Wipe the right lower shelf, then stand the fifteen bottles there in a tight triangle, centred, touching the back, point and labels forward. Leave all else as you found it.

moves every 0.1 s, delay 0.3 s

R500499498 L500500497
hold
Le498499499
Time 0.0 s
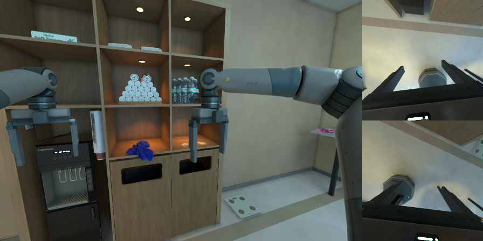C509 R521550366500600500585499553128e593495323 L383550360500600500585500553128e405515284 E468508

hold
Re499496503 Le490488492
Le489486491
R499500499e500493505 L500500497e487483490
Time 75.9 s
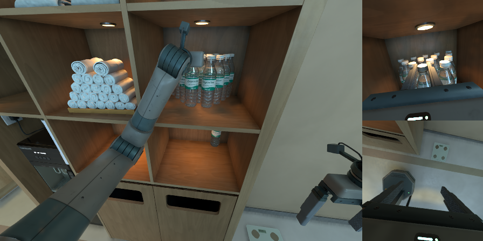C529 R599610298501600500599499489128e652517237 L510508414528501596596500472032e447579341 E506529

L499495472501506500500
L499497483
hold
hold
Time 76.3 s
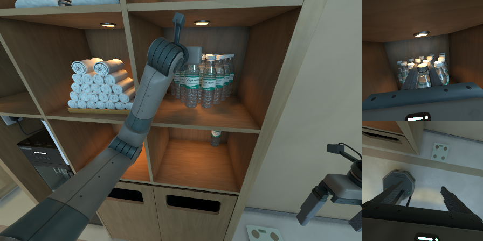C529 R599609298501600500599499489128e653517237 L509505403535501594594500465032e445579341 E506529

hold
hold
L498497490501502499500
L498496479501504499500
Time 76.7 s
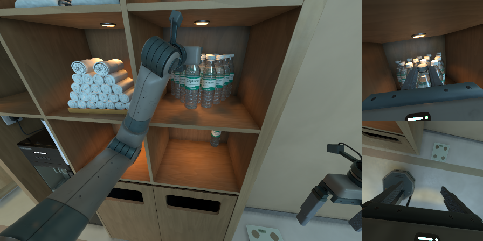C529 R599609298501600500599499489128e653517237 L509505399538501592592500462032e445579341 E506529

L499495462500508499500
L499494447500512500500e493500501
L499494434500515500500
L499494426501517500500
L500496422501518500500
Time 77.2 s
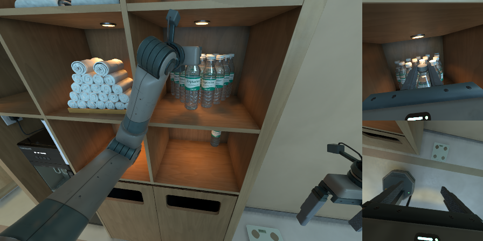C529 R599610298501600500599499489128e652517237 L509504394542500591591500458032e444579341 E506529

L501500422501519500500
L502513429500520500500
L503528439500520500500e488526494
L504546457500518500500e472550489
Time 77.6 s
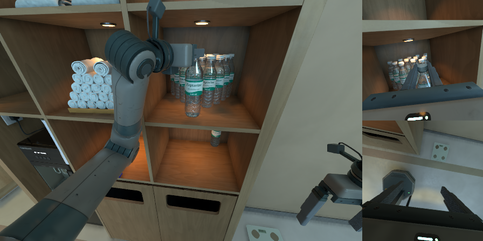C529 R599609298501600500599499489128e653517237 L509503373556500583583500444032e443578342 E506529

L505559474500517499500
L506569488500515500500
L506572496500513500500
L507573499500511500500
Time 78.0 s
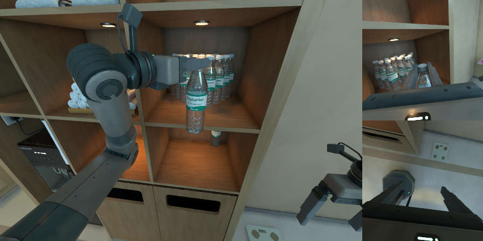C529 R599610298501600500599499489128e652517237 L510513352574500568568500426032e437590339 E506529

L507573499500508500500
L507573499500506499500e481578441
L506573499e484572437
L506573498e488567433
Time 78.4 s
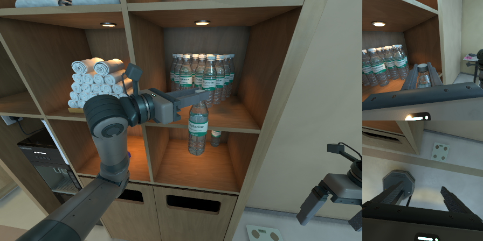C529 R599609298501600500599499489128e653517237 L513533351582500557557500418032e431610330 E506529

L507572498500498500500
L508572499500495500500
L509571502500492500500
L511567513501490500500
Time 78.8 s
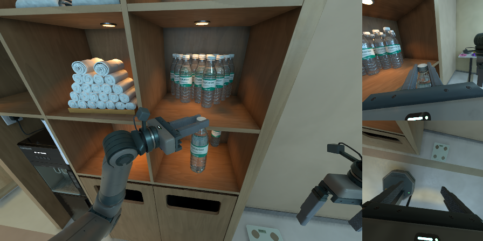C529 R599609298501600500599499489128e653517237 L515557351585500553553500415032e425634311 E506529

L513561526501489500500
L515550542501488500500
L516539554500489500500
L517526563501490500500
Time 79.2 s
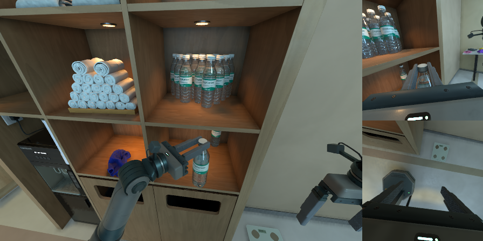C529 R599609298501600500599499489128e653517237 L519582354580500560560500420032e426653284 E506529

L516515568501491500500
L515507571501492499500
L515503572501492499500e534483531
L515501573501492499500e535480533
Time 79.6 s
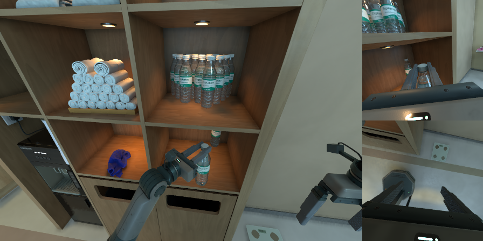C529 R599609298501600500599499489128e653516238 L524595368573500568568500427032e431655281 E506529

L516500573501492499500e536477534
L515500573501492499500e534474536
L515500572501493499500e534471536
L515499572501493500500e534467537
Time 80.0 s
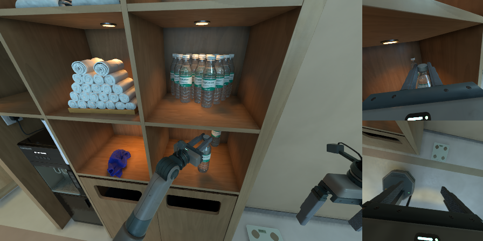C529 R599609298501600500599499489128e652516237 L530598391567499574574501433032e441651289 E506529

L515499572501493500500e534463538
L515499571500493499500e533459539
L515500569500494499500
L514500565500495499500
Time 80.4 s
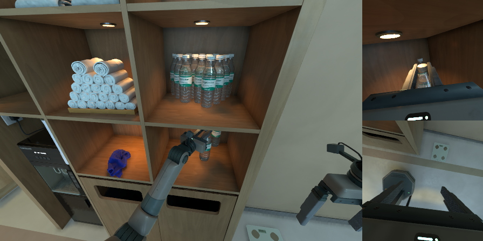C529 R599609298501600500599499489128e652516237 L535600414561498579579501439032e451643300 E506529

L513500559
L511499550
L508498540
L505497530
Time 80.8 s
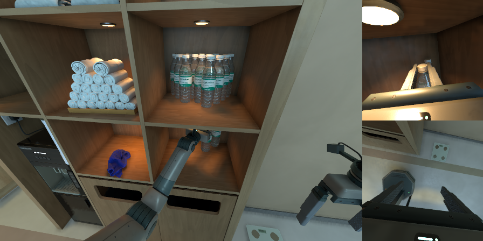C529 R599609298501600500599499489128e652516237 L541603439555498583583501445032e461626315 E506529

L502497521
L500498511
L499500504
hold
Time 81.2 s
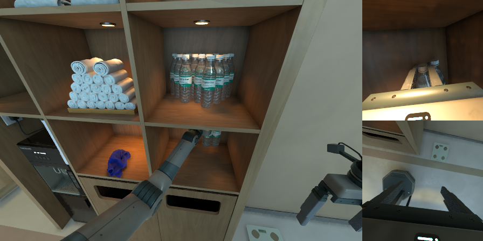C529 R598609297501600500599499489128e652516237 L545604452555498584584502445032e464614323 E506529

hold
L499500498
hold
hold
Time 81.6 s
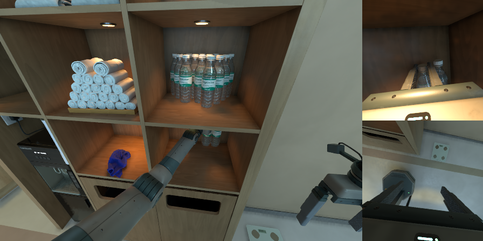C529 R599609298501600500599499489128e652517237 L545605454555498584584501445032e464612325 E506529

L499498499
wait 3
L499498498500500500514
hold
hold
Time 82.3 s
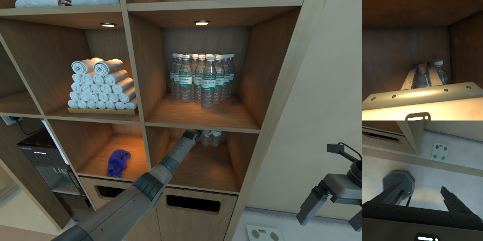C529 R599609298501600500599499489128e652516237 L545605454555498584584501445032e464612325 E506529

hold
L498499498
L495499493
L491500485499500500507
L485499471
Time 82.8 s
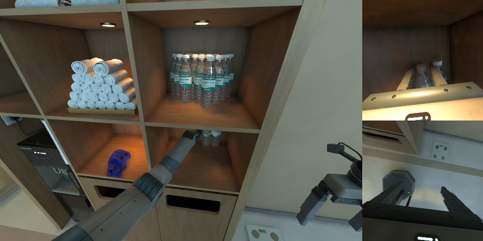C529 R599609298501600500599499489128e652516237 L545605454555498584584501445046e464612325 E506529

L479498458498500500500
L480495444
L485493435499501500500
L492493429
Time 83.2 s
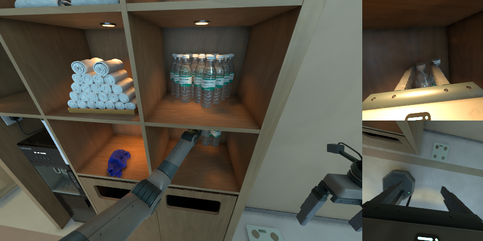C529 R599609298501600500599499489128e652516237 L542605447555499584584501445053e461621319 E506529

L495492427500502500500
L497492426
L498492426500502499500
L498492425501502499500
